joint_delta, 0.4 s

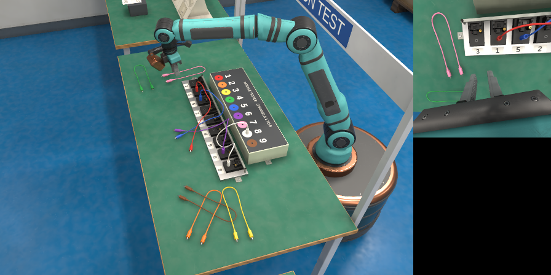R joints 16 23 73 -7 90 -32, 832 -242 930, -13 -9 -99, -29 96 -5, 24. Base. Camera 925 1175 1962, -11 -68 -72, -99 17 0

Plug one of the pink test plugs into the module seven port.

R594454614707211373500 B500500500
